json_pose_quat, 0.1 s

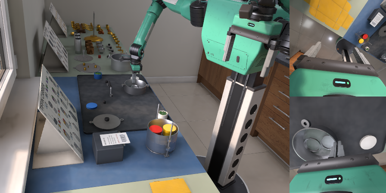R 223 -575 804, 0 -1 -100, -43 -90 1, 4. L 532 330 1287, 0 0 -100, 0 -100 0, 110. Base. Camera 1168 691 1504, -57 -68 -46, -80 60 10
{"right": {"position": [0.223, -0.575, 0.804], "rotation": [0.004, 0.975, -0.221, 0.000], "gripper": 0.004}, "left": {"position": [0.532, 0.330, 1.287], "rotation": [0.002, 1.000, 0.000, 0.000], "gripper": 0.110}, "base": [0.000, 0.000, 0.000]}

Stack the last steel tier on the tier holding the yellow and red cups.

{"right": {"position": [0.224, -0.576, 0.821], "rotation": [0.006, 0.975, -0.221, 0.000], "gripper": 0.000}}
